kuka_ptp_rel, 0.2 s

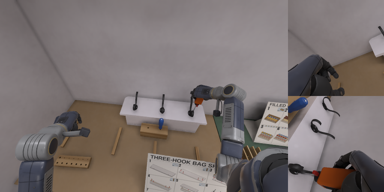R joints 54 35 -23 80 45 -75 -89, 558 -456 1158, 42 -38 -83, 65 76 -2, 35, tips 2 21 123, 22 70 125, 5 72 125, -12 65 122, -28 66 109. L joints 68 15 -69 128 8 -81 10, 460 211 1216, 26 0 -97, -97 0 -26, 13, tips 15 -27 124, 15 -67 126, 6 -43 74, -10 -41 66, -22 -39 60. Torso joints 844. Base. Camera 113 -18 1707, 69 -14 -71, -20 -98 0

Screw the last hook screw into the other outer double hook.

R: PTP_REL {A1 -0.03, A2 -0.29, A3 -0.02, A4 -0.21, A5 -0.04, A6 0.38, A7 -0.30}
R: GRIP(20.3)
